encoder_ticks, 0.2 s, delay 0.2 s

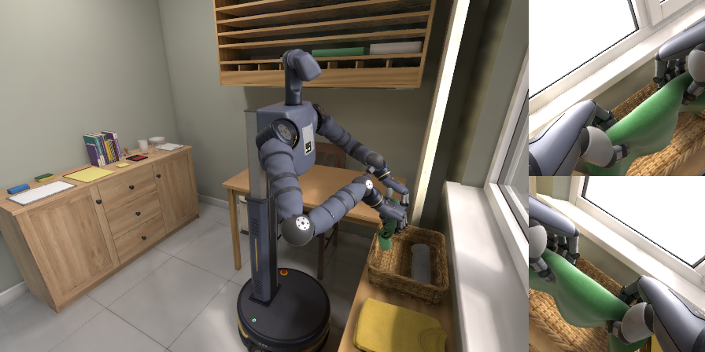R joints 39 42 -63 123 21 -69 66, 484 -81 215, 9 21 -97, 98 16 12, 15, tips 15 29 125, 21 60 126, 4 58 126, -12 52 122, -27 54 109. L joints 41 38 -64 121 20 -70 65, 487 56 216, 8 -21 -97, -97 19 -12, 15, tips 18 -28 125, 21 -59 126, 4 -56 126, -13 -50 122, -28 -51 110. Torso joints 763. Base. Camera 469 -1045 788, -44 81 -39, 89 46 -3
2494,2528,1334,3446,2282,1267,2801,15,15,29,125,21,60,126,4,58,126,-12,52,122,-27,54,109,2511,2482,1319,3423,2280,1253,2787,15,18,-28,125,21,-59,126,4,-56,126,-13,-50,122,-28,-51,110,763,0,0,2048

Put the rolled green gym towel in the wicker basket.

2472,2523,1332,3389,2219,1338,2797,1,15,34,124,21,58,125,4,56,125,-13,52,121,-27,55,109,2496,2456,1310,3357,2214,1320,2779,0,15,-33,124,21,-55,125,4,-54,125,-13,-50,122,-28,-51,110,763,0,0,2048
